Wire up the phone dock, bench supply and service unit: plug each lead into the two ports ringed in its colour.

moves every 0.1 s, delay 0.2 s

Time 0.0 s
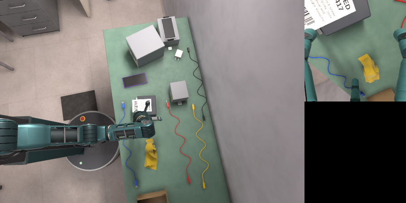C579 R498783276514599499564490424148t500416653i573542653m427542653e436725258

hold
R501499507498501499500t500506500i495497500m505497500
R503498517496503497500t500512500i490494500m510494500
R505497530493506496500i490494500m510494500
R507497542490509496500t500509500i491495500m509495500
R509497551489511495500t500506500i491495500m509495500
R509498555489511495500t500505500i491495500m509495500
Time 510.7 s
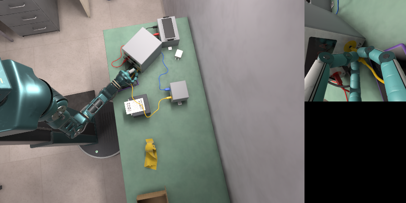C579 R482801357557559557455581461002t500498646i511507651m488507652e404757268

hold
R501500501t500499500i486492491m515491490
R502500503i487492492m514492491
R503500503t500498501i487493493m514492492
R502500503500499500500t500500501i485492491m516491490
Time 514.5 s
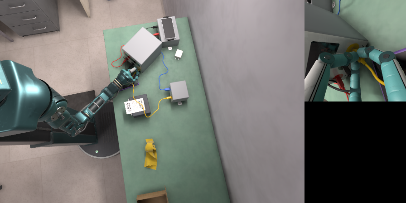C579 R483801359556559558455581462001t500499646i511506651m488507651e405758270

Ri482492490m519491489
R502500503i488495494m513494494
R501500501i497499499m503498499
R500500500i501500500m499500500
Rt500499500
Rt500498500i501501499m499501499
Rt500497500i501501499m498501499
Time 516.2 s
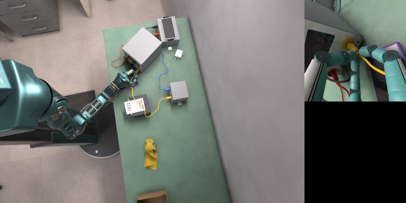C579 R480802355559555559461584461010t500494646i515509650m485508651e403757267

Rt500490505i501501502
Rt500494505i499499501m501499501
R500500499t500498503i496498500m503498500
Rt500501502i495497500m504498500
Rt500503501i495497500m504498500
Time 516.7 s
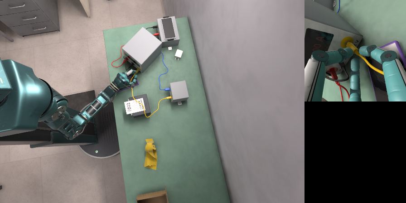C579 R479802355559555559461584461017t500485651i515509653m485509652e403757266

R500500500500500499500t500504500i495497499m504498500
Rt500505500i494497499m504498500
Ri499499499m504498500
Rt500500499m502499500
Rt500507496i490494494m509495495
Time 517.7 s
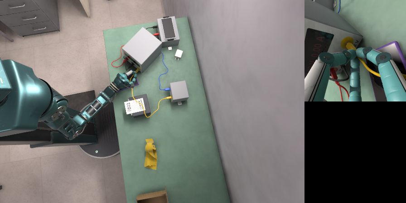C579 R479802355559554560462584461000t500494650i509505653m492505652e402757266

Rt500516490i473485479m526485480
hold
Rt500510493i478487483m522487483
Rt500512492i475486480m524486481
Rt500493504i501501501m499501501
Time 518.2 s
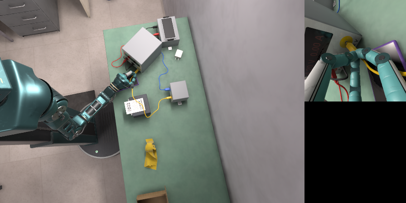C579 R479802354559555559462584461000t500499648i507504652m493504652e402757266

Rt500497504
hold
Rt500501502
Rt500503501
Rt500504501
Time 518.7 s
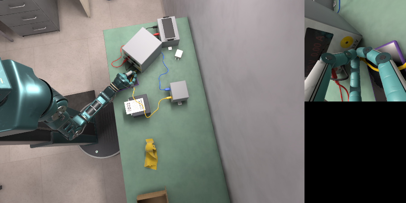C579 R479802355559555559462584461001t500495652i510506654m490506653e402757266

R500499500t500503498i492495496m508495496
R499494499t500500498i493496496m506496496
R497487496t500494499i498499498m502499498
R495481494t500490500i503502499m497502499
R495482495t500490501
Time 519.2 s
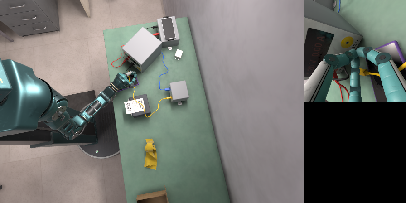C579 R479801354559554559462584461000t500496652i509505654m491505653e402756266

R497490498
Ri502501500
R501500500
hold
hold
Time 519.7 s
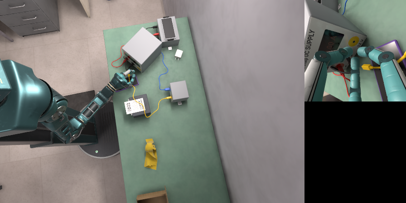C579 R477795353559555559462584461012t500485653i512507653m488507652e399755262

R501498501497499499500t500499500i501501500m499501500
R502497502493498498500t500493500i506503500m494504500
R503497502490497498500t500489500i510506500m490506500
R503497502489496499500t500490500
R503496502489496499500
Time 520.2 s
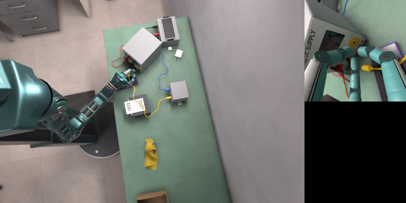C579 R478794353559557557464582456015t500484653i514508652m486508652e399755262

R503496500488496499500
R502495499488496499500
R502494498489495499500
R501494497489495500500
R500494496489494500500
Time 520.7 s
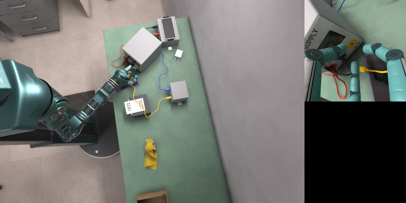C579 R479792353556567548469571437035t500474653i523513653m478513652e399756264

R500494495489494500500
R500494493489494500500
R500494491489494500500
R499495490489494500500
R499496489489494500500
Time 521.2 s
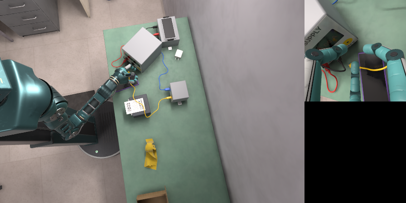C579 R479790350552576539476556421035t500474653i523513653m478513652e399756266

R499496487490493501500
R500498486490493502500
R500499486491492502500
R500500486492491503500
R499500486492491503500
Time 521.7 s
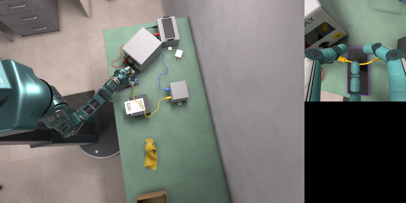C579 R478788343546584529486540409035t500474653i523513653m478513652e398756270

R499500486493490503500
R500501486494490503500
R500502485494489503500
R500502485494489503500
R500502488495491503500
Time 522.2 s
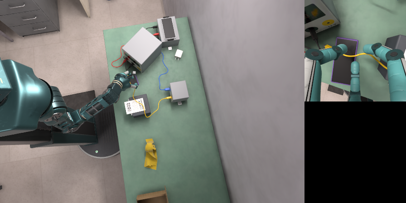C579 R478788336537589525501527404035t500474653i523513653m478513652e399757275

R500502491496494502500
R499502495497497501500
R500501498
hold
hold
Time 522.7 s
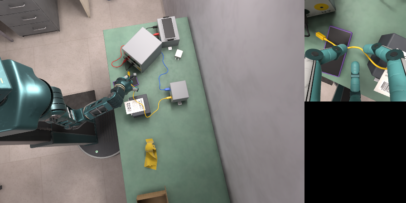C579 R477789330530593523514519403035t500474653i523513653m478513652e402758279

R502508503
R504515506
R505519507
R506520507
R506521506
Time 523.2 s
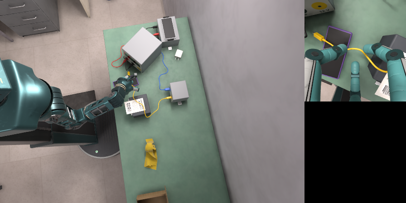C579 R478792331530593522514519403035t500474653i523513653m478513652e403758279

R507521506
R507519506
R506517505
R503511502
hold
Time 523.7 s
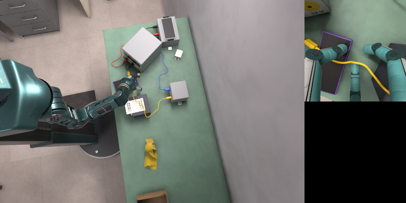C579 R482803334530593522514519403035t500474653i523513653m478513652e406759279

hold
R499499500
Rt500504500i497499500m502499500
Rt500506500i496497500m504498500
hold
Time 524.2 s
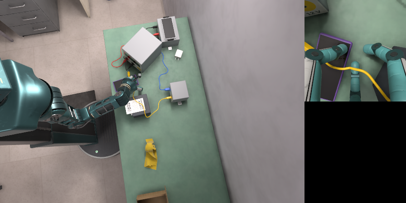C579 R482806335530593522514519403035t500474653i523513653m478513652e406759280

Rt500506500i495497500m504498500
Rt500506500i495497500m504498500
Rt500506500i495497500m504498500
Rt500506500i495497500m504497500
Rt500506500i495497500m504497500
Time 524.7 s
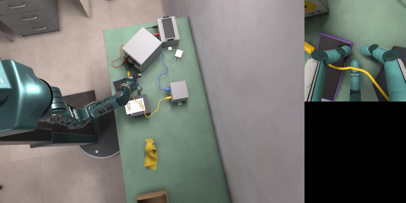C579 R482806335530593522514519403022t500482653i517510653m482510652e406759280

Rt500506500i495497500m504497500
Rt500506500i495497500m505497500
Rt500506500i495497500m505497500
Ri495497500m505497500
Ri495497499m505497499
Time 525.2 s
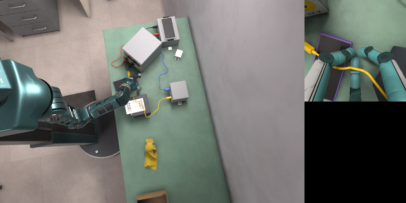C579 R482806335530593522514519403006t500491653i510506653m488507653e406759279

Rt500502499m505497500
Rt500505498i495497497m504498498
Rt500506497i493496496m505497497
hold
Rm505497497
hold
R499497499
R498493498
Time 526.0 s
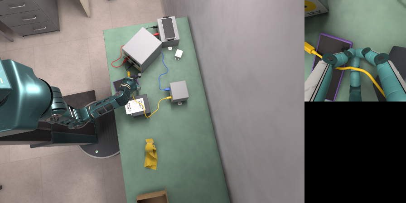C579 R482806335530593522514519403000t500494654i507504653m492504653e406759280

R498492498t500505497
R498491498
R499487499500501500500
R501481499500502500500t500505497i494497496
R502477500500503500500t500508496i492495495m507496496
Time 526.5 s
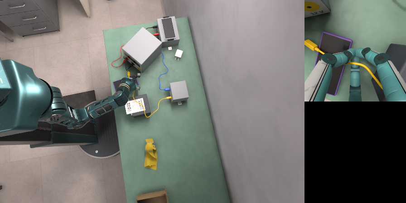C579 R481802334530593522514519403000t500493653i507504653m492504653e406759279

R502475499500504501500t500512494i487492492m512493493
R502474499500504501500t500514493i484491490m514492491
R503474499500504500500t500514493m514492491
R504476501500505499500i484491490
R506479502500507500500
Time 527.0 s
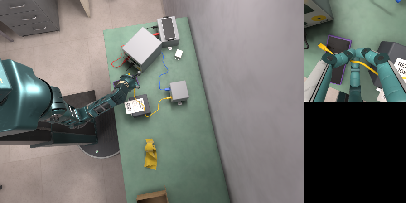C579 R482789334531593521508519402000t500494653i506504653m493504652e407759280

R507485501500509500500
R508490502500509499500
R507495502500509499500
R507498503500509500500
R508499503500509500500
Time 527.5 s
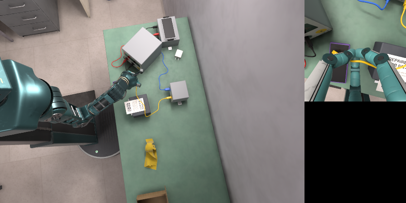C579 R486781334535592516494519402000t500494653i506504653m493504652e411759281

R508500503500509499500
R508500503500509499500
R508500503500509499500
R508500502500509499500
R507500502500509500500
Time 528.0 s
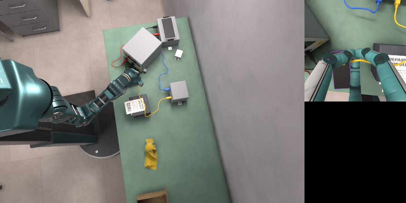C579 R490780335537592510477519405000t500494653i506504653m493504652e413759282

R507499503500509500500
R508500503500509499500
R508500503500509499500
R507500503500509499500
R508500503500509499500
